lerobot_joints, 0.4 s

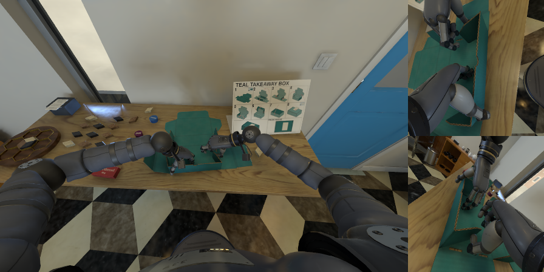R joints 33 40 -47 98 91 -52 -51, 488 -78 50, 6 31 -95, 20 93 32, 28, tips 15 17 106, 16 77 107, 6 44 74, -10 40 66, -21 39 60. L joints 63 34 -86 107 59 -67 18, 443 61 34, -15 24 -96, -54 79 29, 96, tips 16 7 123, 21 -106 124, 4 -107 125, -12 -107 122, -28 -104 102. Torso joints 786. Base. Head -6 49. Camera 125 -9 615, 65 -7 -75, -11 -99 0
{"right_j1.pos": 33.3, "right_j2.pos": 40.2, "right_j3.pos": -47.4, "right_j4.pos": 97.7, "right_j5.pos": 90.6, "right_j6.pos": -52.3, "right_j7.pos": -51.0, "right_grip.pos": 29, "right_thumb_x.pos": 15.3, "right_thumb_y.pos": 17.4, "right_thumb_z.pos": 106.4, "right_index_x.pos": 16.1, "right_index_y.pos": 76.6, "right_index_z.pos": 107.3, "right_middle_x.pos": 6.3, "right_middle_y.pos": 44.0, "right_middle_z.pos": 74.4, "right_ring_x.pos": -9.6, "right_ring_y.pos": 40.5, "right_ring_z.pos": 66.0, "right_little_x.pos": -21.3, "right_little_y.pos": 39.4, "right_little_z.pos": 59.7, "left_j1.pos": 62.9, "left_j2.pos": 34.4, "left_j3.pos": -85.5, "left_j4.pos": 107.5, "left_j5.pos": 58.7, "left_j6.pos": -67.0, "left_j7.pos": 18.3, "left_grip.pos": 100, "left_thumb_x.pos": 15.7, "left_thumb_y.pos": 7.4, "left_thumb_z.pos": 123.1, "left_index_x.pos": 21.2, "left_index_y.pos": -105.5, "left_index_z.pos": 123.9, "left_middle_x.pos": 4.2, "left_middle_y.pos": -106.9, "left_middle_z.pos": 125.0, "left_ring_x.pos": -12.3, "left_ring_y.pos": -106.6, "left_ring_z.pos": 121.8, "left_little_x.pos": -28.3, "left_little_y.pos": -104.4, "left_little_z.pos": 102.2, "t1.pos": 786.4, "forward.pos": 0.0, "left.pos": 0.0, "turn_left.pos": 0.0, "pan.pos": -6.2, "tilt.pos": 49.1}

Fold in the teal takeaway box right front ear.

{"right_j1.pos": 33.3, "right_j2.pos": 35.2, "right_j3.pos": -47.0, "right_j4.pos": 92.7, "right_j5.pos": 101.4, "right_j6.pos": -60.5, "right_j7.pos": -66.9, "right_grip.pos": 29, "right_thumb_x.pos": 16.2, "right_thumb_y.pos": 16.4, "right_thumb_z.pos": 106.4, "right_index_x.pos": 15.9, "right_index_y.pos": 76.7, "right_index_z.pos": 107.3, "right_middle_x.pos": 6.3, "right_middle_y.pos": 44.0, "right_middle_z.pos": 74.4, "right_ring_x.pos": -9.6, "right_ring_y.pos": 40.5, "right_ring_z.pos": 66.1, "right_little_x.pos": -21.1, "right_little_y.pos": 39.4, "right_little_z.pos": 59.8, "left_j1.pos": 62.9, "left_j2.pos": 33.2, "left_j3.pos": -86.5, "left_j4.pos": 105.1, "left_j5.pos": 60.4, "left_j6.pos": -68.5, "left_j7.pos": 17.2, "left_grip.pos": 100, "left_thumb_x.pos": 15.2, "left_thumb_y.pos": 6.6, "left_thumb_z.pos": 123.6, "left_index_x.pos": 21.2, "left_index_y.pos": -105.6, "left_index_z.pos": 123.9, "left_middle_x.pos": 3.1, "left_middle_y.pos": -107.8, "left_middle_z.pos": 126.0, "left_ring_x.pos": -12.3, "left_ring_y.pos": -106.8, "left_ring_z.pos": 121.7, "left_little_x.pos": -28.3, "left_little_y.pos": -104.6, "left_little_z.pos": 102.3, "t1.pos": 785.6, "forward.pos": 0.0, "left.pos": 0.0, "turn_left.pos": 0.0, "pan.pos": -6.2, "tilt.pos": 49.0}
